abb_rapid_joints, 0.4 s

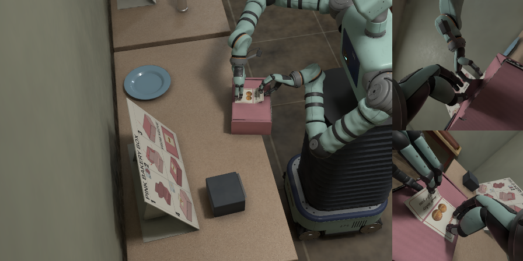R joints 79 51 -68 99 -102 59 150, 496 -37 93, 1 3 -100, 25 97 3, 23, tips 14 22 104, 17 58 105, 3 58 105. L joints 42 7 -72 116 -9 -137 107, 407 -19 107, 77 26 -58, -61 4 -79, 15, tips 13 -25 104, 18 -52 105, 4 -52 105. Torso joints 241. Base. Camera 715 1206 1496, -2 -61 -79, -99 10 -6
T_ROB_R: MoveAbsJ [79.3,50.6,-68.4,99.4,-102.0,58.6,149.6], vmax, fine, tool0;
T_ROB_R: g_MoveTo 22.9;
T_ROB_R: Set_thumb [14.4,22.0,104.4];
T_ROB_R: Set_index [17.5,57.5,105.1];
T_ROB_R: Set_middle [2.9,57.5,104.7];
T_ROB_L: MoveAbsJ [41.6,7.1,-72.5,116.2,-9.5,-137.1,107.2], vmax, fine, tool0;
T_ROB_L: g_MoveTo 14.7;
T_ROB_L: Set_thumb [13.1,-24.6,104.3];
T_ROB_L: Set_index [18.1,-51.8,105.2];
T_ROB_L: Set_middle [3.5,-51.8,105.4];
Set_torso [240.9];
Set_base [0.0,0.0,0.0];

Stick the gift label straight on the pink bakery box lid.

T_ROB_R: MoveAbsJ [78.3,50.3,-68.5,98.8,-102.0,57.6,149.0], vmax, fine, tool0;
T_ROB_R: g_MoveTo 24.6;
T_ROB_R: Set_thumb [13.6,20.2,105.4];
T_ROB_R: Set_index [17.3,58.0,105.5];
T_ROB_R: Set_middle [2.9,57.6,104.7];
T_ROB_L: MoveAbsJ [40.5,6.8,-73.0,117.4,-10.1,-137.9,106.6], vmax, fine, tool0;
T_ROB_L: g_MoveTo 12.7;
T_ROB_L: Set_thumb [12.1,-27.0,104.1];
T_ROB_L: Set_index [18.0,-51.9,105.2];
T_ROB_L: Set_middle [3.6,-51.6,105.3];
Set_base [0.1,0.0,0.0];
